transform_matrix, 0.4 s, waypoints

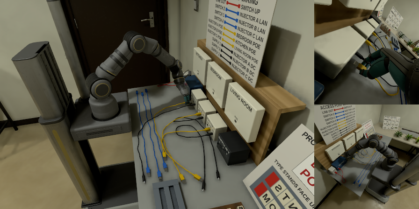R 510 77 792, 14 0 -99, -3 -100 0, 10, tips 12 27 104, 20 49 105, 5 50 105. Base. Camera 226 -839 1455, 10 81 -58, 98 -17 -7
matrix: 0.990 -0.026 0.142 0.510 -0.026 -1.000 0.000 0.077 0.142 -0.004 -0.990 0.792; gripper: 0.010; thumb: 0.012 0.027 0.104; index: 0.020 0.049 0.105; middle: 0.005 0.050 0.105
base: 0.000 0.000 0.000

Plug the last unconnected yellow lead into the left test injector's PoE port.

matrix: 0.987 -0.062 0.149 0.520 -0.062 -0.998 -0.002 0.076 0.148 -0.007 -0.989 0.793; gripper: 0.000; thumb: 0.013 0.035 0.102; index: 0.019 0.043 0.104; middle: 0.005 0.046 0.104
